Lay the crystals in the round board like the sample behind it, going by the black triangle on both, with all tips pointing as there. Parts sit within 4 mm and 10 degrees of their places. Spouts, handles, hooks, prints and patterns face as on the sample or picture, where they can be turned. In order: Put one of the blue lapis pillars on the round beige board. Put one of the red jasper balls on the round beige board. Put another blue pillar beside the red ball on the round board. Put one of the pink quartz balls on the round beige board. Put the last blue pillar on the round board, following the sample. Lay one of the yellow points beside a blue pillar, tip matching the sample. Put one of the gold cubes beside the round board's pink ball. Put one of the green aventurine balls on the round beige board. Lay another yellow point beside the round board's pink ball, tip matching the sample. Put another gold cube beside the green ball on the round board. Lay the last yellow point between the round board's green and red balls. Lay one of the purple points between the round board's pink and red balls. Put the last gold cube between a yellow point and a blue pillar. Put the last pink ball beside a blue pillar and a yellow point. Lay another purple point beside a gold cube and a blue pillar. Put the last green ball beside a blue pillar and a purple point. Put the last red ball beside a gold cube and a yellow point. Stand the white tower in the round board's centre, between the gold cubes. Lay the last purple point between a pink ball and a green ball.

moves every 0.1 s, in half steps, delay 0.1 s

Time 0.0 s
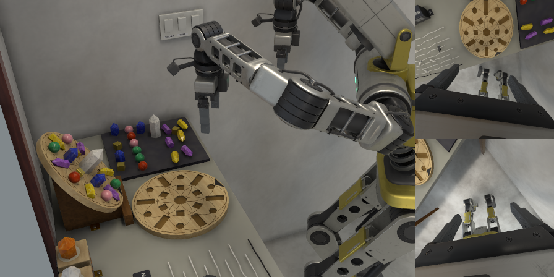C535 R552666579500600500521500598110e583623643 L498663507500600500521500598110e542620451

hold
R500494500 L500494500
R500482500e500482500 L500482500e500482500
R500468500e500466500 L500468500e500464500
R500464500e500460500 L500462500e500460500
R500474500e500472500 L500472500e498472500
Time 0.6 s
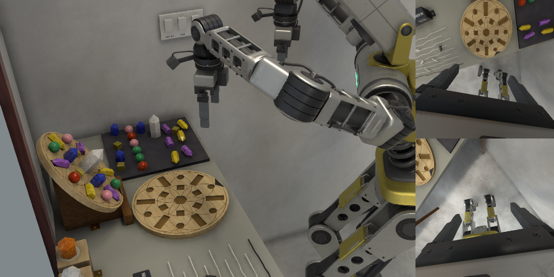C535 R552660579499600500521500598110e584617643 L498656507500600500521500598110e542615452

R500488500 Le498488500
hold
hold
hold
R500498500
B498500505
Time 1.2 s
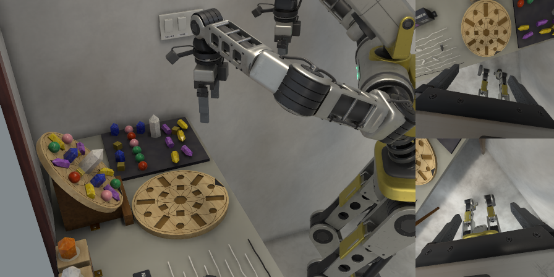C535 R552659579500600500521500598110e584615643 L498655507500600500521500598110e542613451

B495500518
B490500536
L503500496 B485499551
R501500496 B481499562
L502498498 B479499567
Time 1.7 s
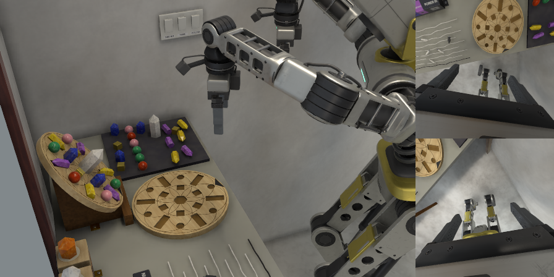C535 R552659568500600500507500600110e574615635 L509655488500600500507500600110e561613440

L500498498 B480499566
B482499559
B486499547
B491499532
R498500502 L497500504 B497500515
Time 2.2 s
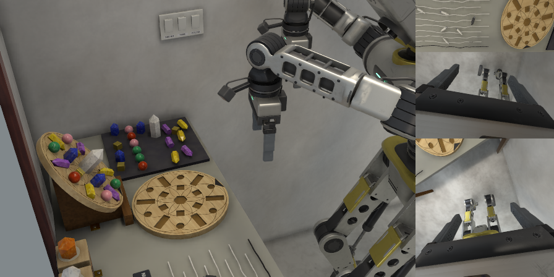C535 R555659552499600500488500599110e565615624 L528655466500600500488500599110e586613429

R497500504 L497502504 B504500510
L497502504 B513500518
L498502500 B523501533
B532502547
R497502495 L499502496 B540502559
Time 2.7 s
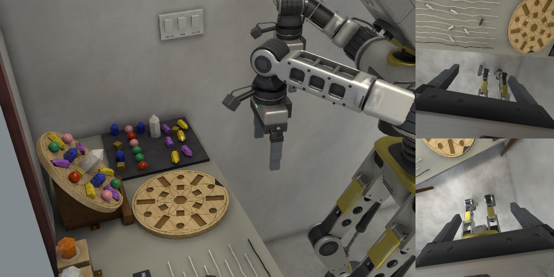C535 R545658543499600500478500598110e547615614 L527655454500600500478500598110e590613422

L501500496 B545502568
B548503573
B550504574
B549504572
B545503568
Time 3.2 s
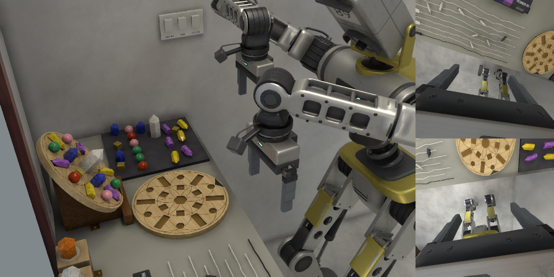C535 R523659515500600500456500590110e512615588 L526655424500600500456500590110e595613410

B539502560
B533501549
B524501536
L500500502 B514501522
hold
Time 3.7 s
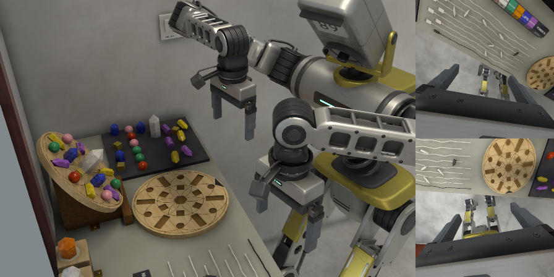C535 R511659489500600500439500579110e483615554 L531655400500600500439500580110e602613398

R503498505 L499498504
hold
hold
hold
hold
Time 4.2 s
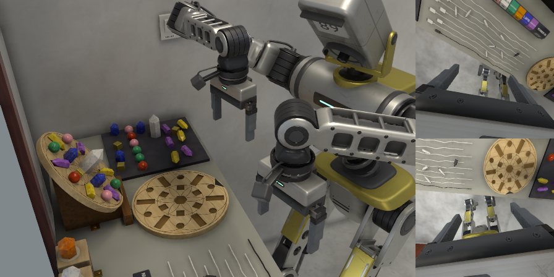C535 R511659489500600500439500579110e483615555 L531655401500600500439500580110e602613399

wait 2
R496500501498502500500
R487502503496506497500
R476504509495510493500e487532522
R464506515492516490500e481550533
R453510521490522490500e482558547
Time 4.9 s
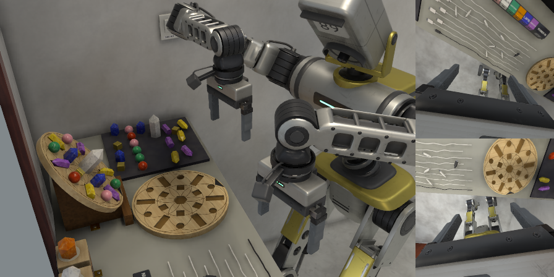C535 R508659490503600497444504583110e481621559 L531655401500600500439500579110e602613399

R441516531490528490500e488562561
R432522543490534490500e496568571
R425528558492540490500e506570581
R420534574496544491500e517570587
R419538588499548494500e528564585
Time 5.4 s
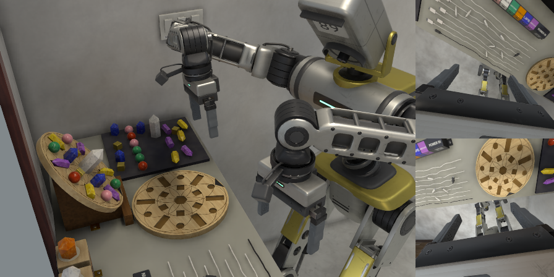C535 R490665502510599486472516595110e481639579 L531655401500600500439500579110e602613399

R425540599505550497500e538550585
R435538609508552500500e548534585
R444534615512550500500e553524582
R456528616516546503500e555512572
R466522609518540504500e553502560
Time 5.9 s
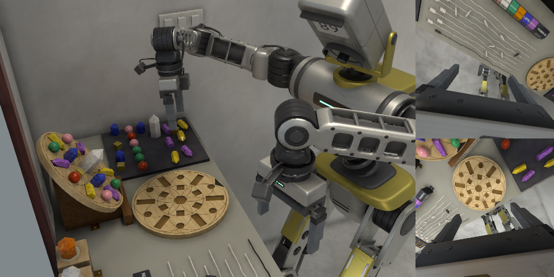C535 R474674527506599486514513598110e491648597 L531655401500600500439500579110e602613399

R477514595515534505500
R484508578513528505500
R492502558511520504500
R495500536508512502500
hold
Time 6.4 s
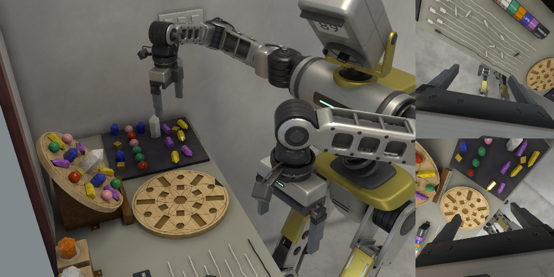C535 R468677550500600498542502591110e503647609 L531655401500600500439500579110e602613399

R499500504
hold
hold
R489496514502498502500
R477492534502498502460
R462490556502498502460
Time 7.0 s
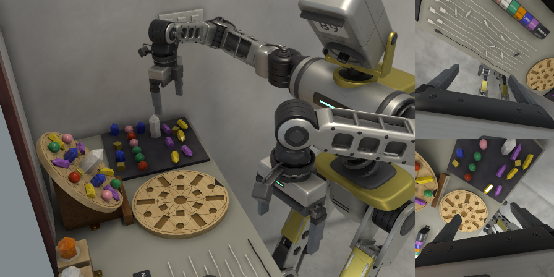C535 R467677553500600500543500590110e504647610 L531655401500600500439500579110e602613399

R451492570501498504460
R445498579503496505460
R444506585503496505461
R442518584503496505500
R444528583503496505500
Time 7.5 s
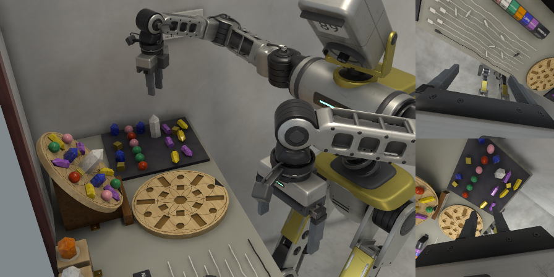C535 R454676572497600502541500591031e509646613 L531655401500600500439500579110e602613399

R446540577503496507500
R451554572
R456568565503498507500
R460578555503496507500
R469588543503496507500e502506502
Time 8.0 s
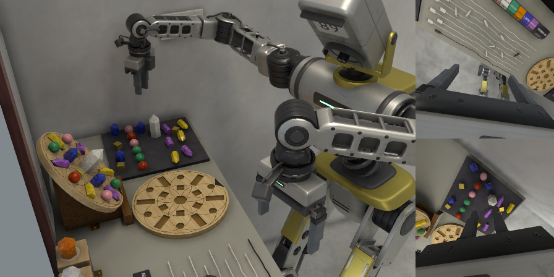C535 R441688592493600503538500593031e512646615 L531655401500600500439500579110e602613399

R477594532501496504500e500506500
R486590520501496504500e498504500
R492582511501498504500e498504500
R495562505501498504500
R498542502501498504500
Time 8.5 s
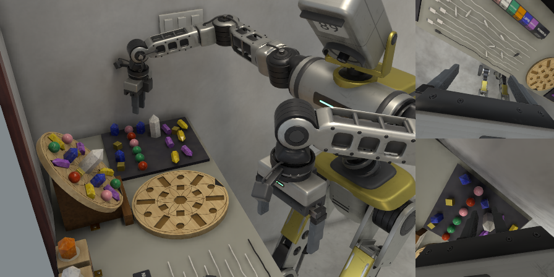C535 R435711600488599504535500594031e511647615 L531655401500600500439500580110e602613399

R500522500
hold
hold
hold
R500518498
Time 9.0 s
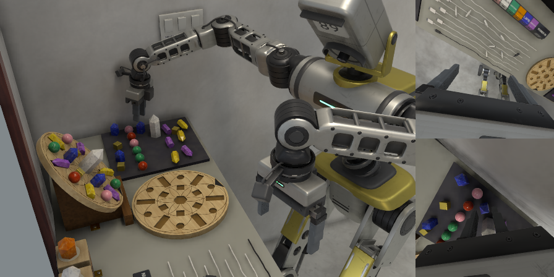C535 R435717600487599505534500594031e511647615 L531655401500600500439500579110e602613399

R501538496
R500546498
R500542500
R502532500
R500520500
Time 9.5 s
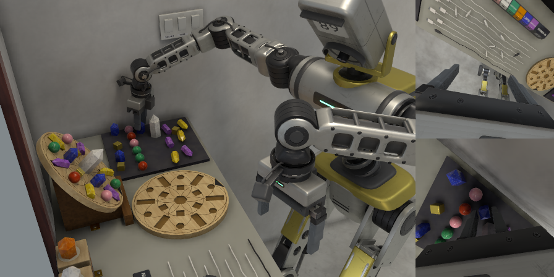C535 R435727600487599505534500594031e508648613 L531655401500600500439500579110e602613399

R500508500
R500502500
hold
R500500500500500500469
hold
hold
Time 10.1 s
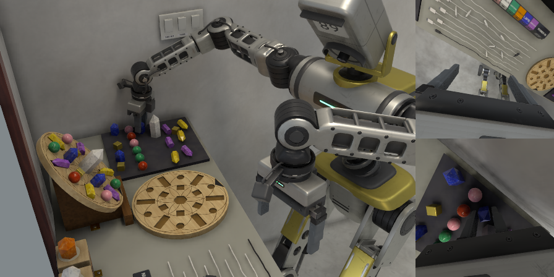C535 R435728600487599505534500594023e508648613 L531655401500600500439500579110e602613399

hold
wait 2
R500480500
R501458496
R506444481
R512444460
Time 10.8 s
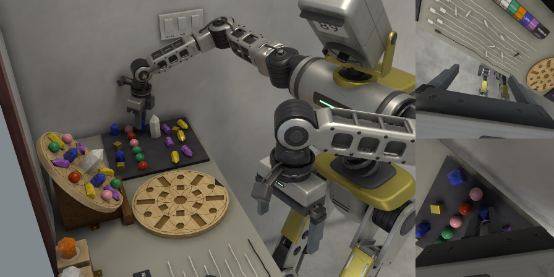C535 R435724599487599505534500594020e509647614 L531655401500600500439500579110e602613399

R518460432500504500500
R524478413500510500500
R528490402500514500500
R528494402500518500500
R528496402500520498500
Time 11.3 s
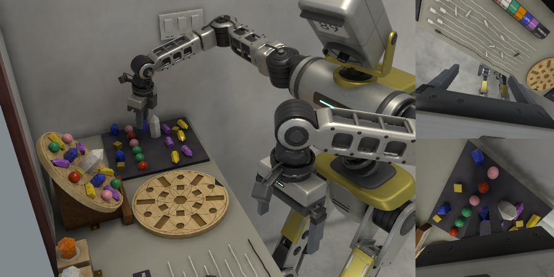C535 R440715581486599506540500592020e509647613 L531655401500600500439500579110e602613399

R526498401500520498500
R528500402500520500500
R528500402498520500500
R528502404498520500500
R528504404500518500500
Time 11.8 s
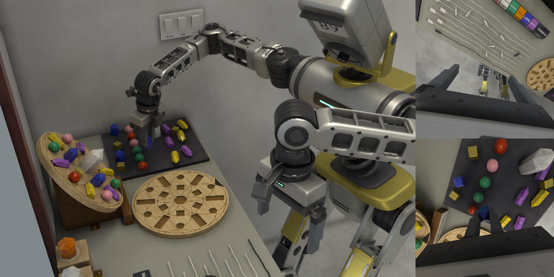C535 R448714555488599508555500583020e499651606 L531655401500600500439500579110e602613399

R528506402500518500500e448514443
R528506402500520500500e450514435
R526506403498520500500
R528512404498520500500
R528516404500520500500
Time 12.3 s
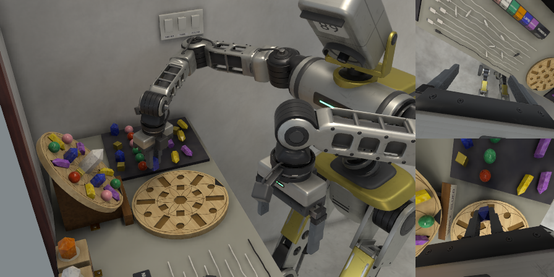C535 R455716529490599510569500572020e486655590 L531655401500600500439500579110e602613399

R528518404500520500500
R526522413500520500500
R521528425500518500500
R515530448500514500500
R508526471498510502500
